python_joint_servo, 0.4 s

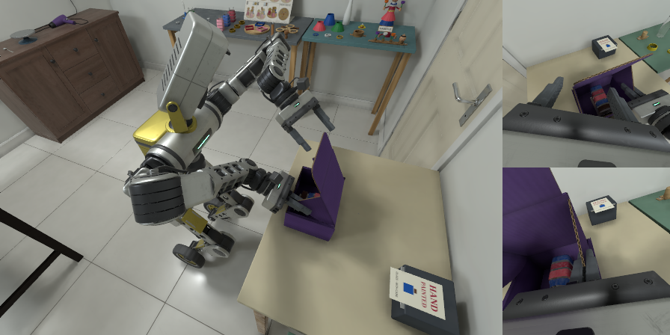R joints 135 22 -130 127 -138 72 124, 505 -92 920, 93 -3 -38, -4 -100 -3, 2. L joints 133 38 -96 115 -102 66 50, 478 58 1062, 80 -28 -53, -47 -84 -26, 82. Torso joints 219. Base. Camera 514 -449 1502, -29 58 -76, 92 40 -5
right.servo_j([2.357, 0.378, -2.262, 2.219, -2.407, 1.248, 2.172])
right.gripper.move(0.002)
left.servo_j([2.325, 0.665, -1.684, 2.015, -1.788, 1.148, 0.865])
left.gripper.move(0.082)
torso.move(0.219)
base.move(0.000, 0.000, 0.000)

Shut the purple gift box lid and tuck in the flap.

right.servo_j([2.356, 0.376, -2.263, 2.219, -2.409, 1.250, 2.175])
right.gripper.move(0.005)
left.servo_j([2.268, 0.576, -1.548, 1.616, -1.386, 1.159, -0.036])
